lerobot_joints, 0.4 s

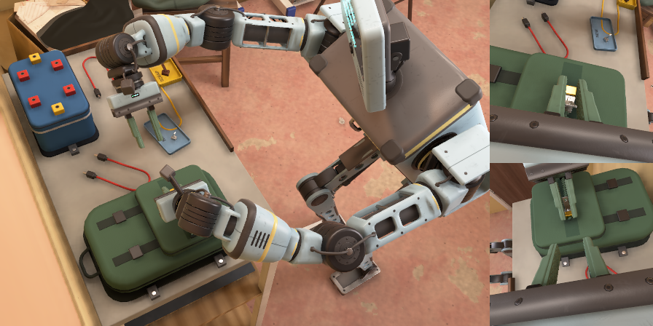R joints 135 27 -75 49 -56 90 -61, 675 -150 196, 0 70 -71, 100 1 0, 34. L joints 118 5 -50 51 -85 82 -49, 673 -46 124, 0 -76 -66, -100 0 0, 15. Torso joints 252. Base. Camera 881 568 1173, -31 -47 -82, -88 48 6
{"right_j1.pos": 135.3, "right_j2.pos": 26.9, "right_j3.pos": -74.6, "right_j4.pos": 48.8, "right_j5.pos": -56.2, "right_j6.pos": 90.0, "right_j7.pos": -61.1, "right_grip.pos": 31, "left_j1.pos": 117.6, "left_j2.pos": 5.0, "left_j3.pos": -49.9, "left_j4.pos": 50.7, "left_j5.pos": -85.3, "left_j6.pos": 81.5, "left_j7.pos": -49.2, "left_grip.pos": 14, "t1.pos": 251.7, "forward.pos": 0.0, "left.pos": 0.0, "turn_left.pos": 0.0}

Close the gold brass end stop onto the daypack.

{"right_j1.pos": 135.3, "right_j2.pos": 26.8, "right_j3.pos": -74.7, "right_j4.pos": 48.6, "right_j5.pos": -56.2, "right_j6.pos": 90.1, "right_j7.pos": -61.2, "right_grip.pos": 31, "left_j1.pos": 116.9, "left_j2.pos": 5.1, "left_j3.pos": -50.1, "left_j4.pos": 50.7, "left_j5.pos": -85.5, "left_j6.pos": 81.1, "left_j7.pos": -49.8, "left_grip.pos": 0, "t1.pos": 251.6, "forward.pos": -0.1, "left.pos": -0.2, "turn_left.pos": 0.0}
